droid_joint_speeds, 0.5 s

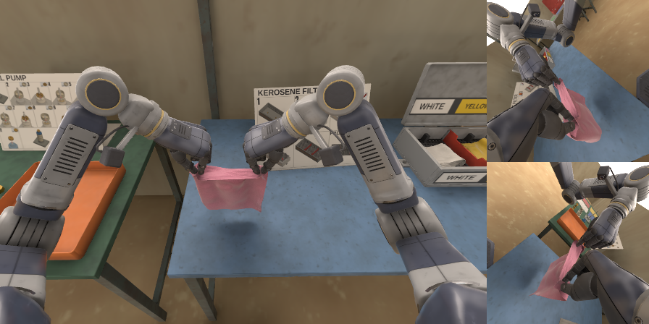R joints 22 65 -42 97 77 -101 -35, 455 -39 248, 18 1 -98, -3 100 0, 0, tips 14 39 125, 16 53 126, 7 45 63, -10 43 56, -22 42 51. L joints 37 69 -48 99 88 -98 -38, 453 104 249, 17 0 -98, -1 100 0, 0, tips 14 -38 125, 16 -52 126, 6 -45 63, -10 -43 56, -22 -41 51. Torso joints 552. Base. Head 0 45. Camera 115 0 615, 70 0 -71, 0 -100 0

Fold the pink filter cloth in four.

[0.00, 0.00, 0.00, 0.00, 0.00, 0.00, 0.00, 1.00, 0.000, 0.000, 0.000, 0.000, 0.000, 0.000, 0.000, 0.000, 0.000, 0.000, 0.000, 0.000, 0.000, 0.000, 0.000, 0.00, 0.00, 0.00, 0.00, 0.00, 0.00, 0.00, 1.00, 0.000, 0.000, 0.000, 0.000, 0.000, 0.000, 0.000, 0.000, 0.000, 0.000, 0.000, 0.000, 0.000, 0.000, 0.000, 0.000, 0.000, 0.000, 0.000, 0.00, 0.00]
